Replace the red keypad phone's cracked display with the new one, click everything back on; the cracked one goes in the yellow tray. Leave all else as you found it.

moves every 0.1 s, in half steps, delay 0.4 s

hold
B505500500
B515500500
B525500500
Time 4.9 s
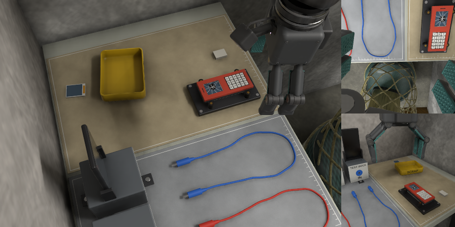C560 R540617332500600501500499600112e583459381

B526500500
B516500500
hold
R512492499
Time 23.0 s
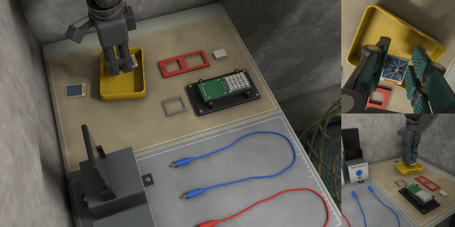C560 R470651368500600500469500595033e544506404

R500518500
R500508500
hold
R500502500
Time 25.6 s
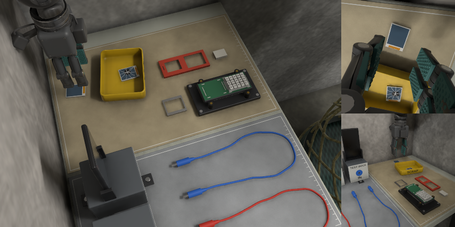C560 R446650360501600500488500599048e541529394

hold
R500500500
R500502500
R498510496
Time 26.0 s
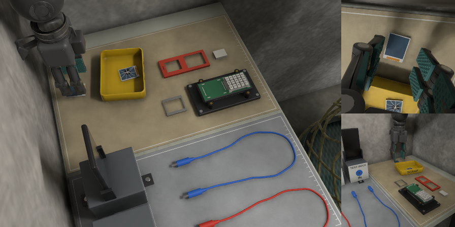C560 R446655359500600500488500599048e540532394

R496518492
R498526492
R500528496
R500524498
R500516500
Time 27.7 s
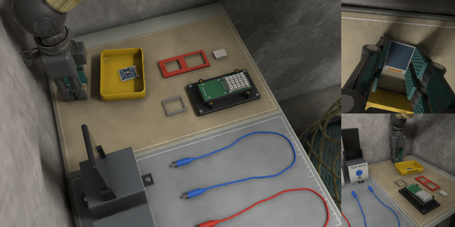C560 R445662358500600501488500599033e540539392

R518506501
R506510500
hold
hold
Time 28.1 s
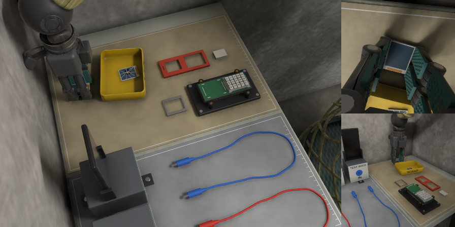C560 R450661359500600500488500599033e540532394

R500506500500500502514
hold
hold
R500504502
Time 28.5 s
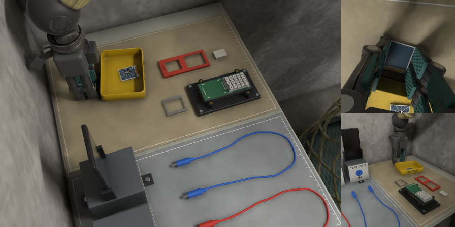C560 R451662359500600500488500599033e540532393

R498502502
R492498500
R484496499
R476496495
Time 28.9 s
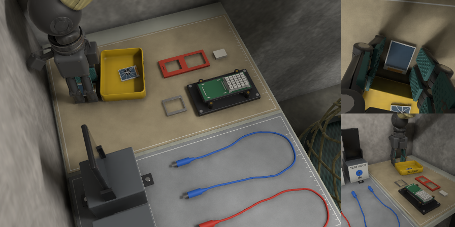C560 R451662358500600500488500599047e541532393

R476500495
R484504497
R494506498
hold
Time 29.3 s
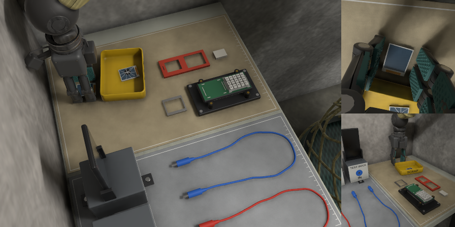C560 R449661358500600500489500599047e540535393

hold
R500504500500500500482
hold
hold
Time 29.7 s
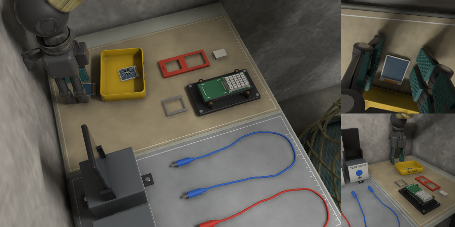C560 R446662358500600500489500599047e540538392

hold
R500496500
R500480500498500500494
R508454498e501450516
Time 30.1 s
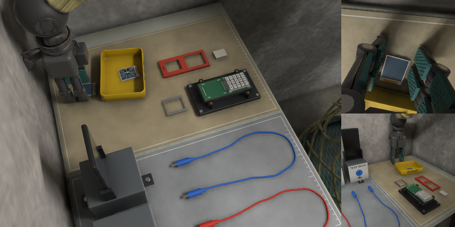C560 R446662358500600501489499599033e540539392

R526430497
R552432495500496500500
R580454494502492500500
R600480493502492498500
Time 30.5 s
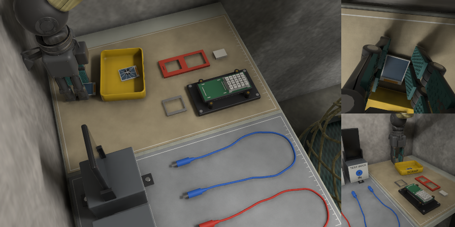C560 R446659358500600500489500599033e540533393

R608494490500492498500
R610500490500492498500
R610500492500490498500e522434497
R610500492500490498500e522440495
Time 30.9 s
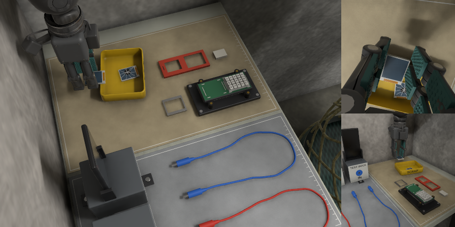C560 R459648357499600500485500599033e544510395

R610500492500492498500e523444487
R610500492500492498500e525448479
R610500492500492498500e525452475
R604504493502492498500e523462471
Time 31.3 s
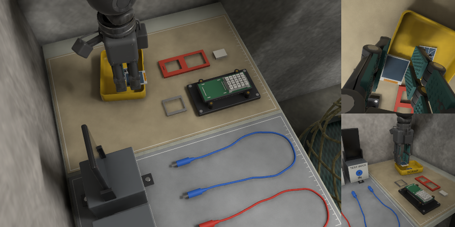C560 R482647355499600500479500598033e549495393

R594508493502492498500e520472469
R572514494500492498500e513486473
R542520496
R518516499
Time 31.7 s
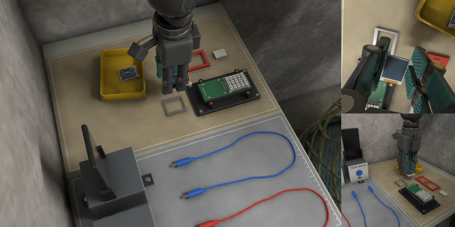C560 R506647354499600500473500596033e554484387

R506510500
hold
hold
hold
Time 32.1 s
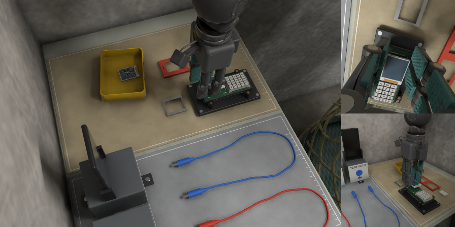C560 R519650353500600500469500595033e556483383

R500506500
R500514500
R500516500
R500512500
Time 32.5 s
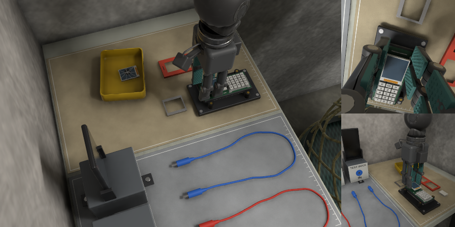C560 R519651353500600500469500595033e556483383

hold
hold
R500502500500500500512
hold
